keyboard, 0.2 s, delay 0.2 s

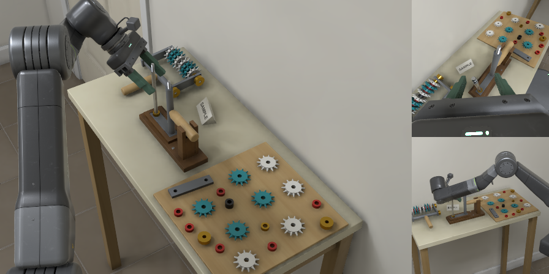R -129 952 1185, 67 72 -20, -29 0 -96, 66. Camera 1102, 0 70 72, 100 0 0

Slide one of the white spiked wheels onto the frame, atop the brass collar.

> d25 r16 s25 e4 j1
